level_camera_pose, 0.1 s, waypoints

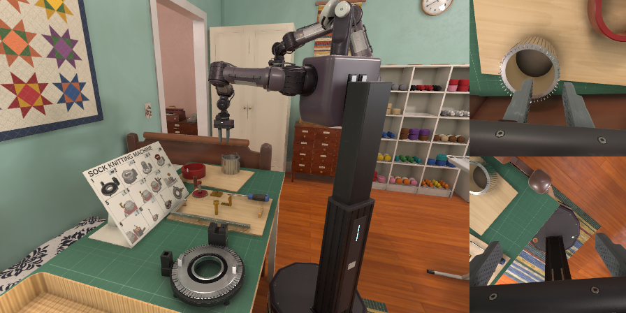R 243 62 1409, 0 100 0, 89 0 45, 110. L -61 349 1356, 0 100 0, -92 0 39, 35. Base. Camera 560, 0 32 95, 100 0 0
R561516602500600500589500545110 L485587589500600500408500539035 B500500500

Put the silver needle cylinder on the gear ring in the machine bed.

L485587589500600500408500540038
